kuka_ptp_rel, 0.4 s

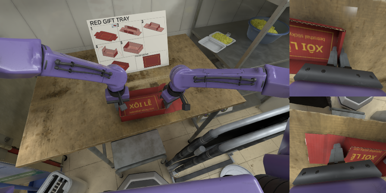R joints 106 49 63 115 -66 -76 56, 460 -153 21, 6 13 -99, -47 88 8, 0. L joints 130 6 36 101 -32 -58 78, 468 77 27, -1 7 -100, -10 99 7, 11. Torso joints 669. Base. Head -6 54. Camera 123 -8 575, 58 -6 -81, -11 -99 0

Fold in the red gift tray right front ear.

R: PTP_REL {A1 2.90, A2 -10.11, A3 -2.02, A4 -1.49, A5 5.13, A6 -2.39, A7 21.66}
R: GRIP(0.5)
L: PTP_REL {A1 0.08, A2 0.01, A3 0.07, A4 -0.05, A5 0.16, A6 -0.19, A7 0.00}
L: GRIP(0.2)
SET_torso({t1 -1.1})
